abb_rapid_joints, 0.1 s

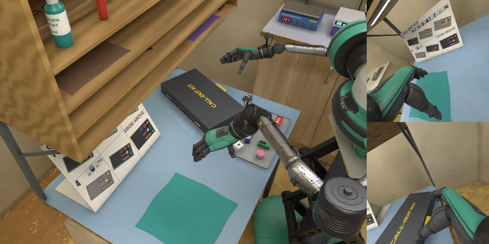R joints -42 41 38 113 77 -23 45, 416 -471 966, 66 57 -49, 65 -76 0, 96, tips 15 -12 123, 21 106 124, 4 106 125, -13 107 122, -28 104 102. L joints 98 46 -100 117 54 -73 79, 488 99 1021, 0 0 -100, -100 0 0, 96, tips 15 12 123, 21 -106 124, 4 -106 125, -13 -107 122, -28 -104 102. Torso joints 320. Base. Camera 537 775 1846, 5 -70 -71, -100 -8 0
T_ROB_R: MoveAbsJ [-41.6,41.2,37.9,112.7,77.4,-22.6,45.2], vmax, fine, tool0;
T_ROB_R: g_MoveTo 96.0;
T_ROB_R: Set_thumb [15.0,-12.1,123.0];
T_ROB_R: Set_index [21.1,105.7,124.2];
T_ROB_R: Set_middle [4.0,106.4,125.3];
T_ROB_R: Set_ring [-12.5,106.8,121.6];
T_ROB_R: Set_little [-28.1,104.4,102.2];
T_ROB_L: MoveAbsJ [98.1,46.1,-99.9,117.1,53.8,-72.7,78.7], vmax, fine, tool0;
T_ROB_L: g_MoveTo 96.0;
T_ROB_L: Set_thumb [15.1,12.0,123.1];
T_ROB_L: Set_index [21.1,-105.7,124.2];
T_ROB_L: Set_middle [4.0,-106.2,125.3];
T_ROB_L: Set_ring [-12.5,-106.9,121.6];
T_ROB_L: Set_little [-28.1,-104.4,102.2];
Set_torso [320.4];
Set_base [0.0,0.0,0.0];

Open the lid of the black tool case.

T_ROB_R: MoveAbsJ [-41.4,41.1,37.0,112.1,77.9,-21.9,44.1], vmax, fine, tool0;
T_ROB_R: Set_thumb [15.0,-10.5,123.6];
T_ROB_R: Set_index [21.1,104.2,124.7];
T_ROB_R: Set_middle [3.9,104.3,125.3];
T_ROB_R: Set_ring [-12.6,104.7,121.6];
T_ROB_R: Set_little [-28.1,102.9,103.2];
T_ROB_L: MoveAbsJ [98.1,46.2,-99.9,117.2,53.7,-72.8,78.8], vmax, fine, tool0;
Set_base [0.2,0.1,0.0];
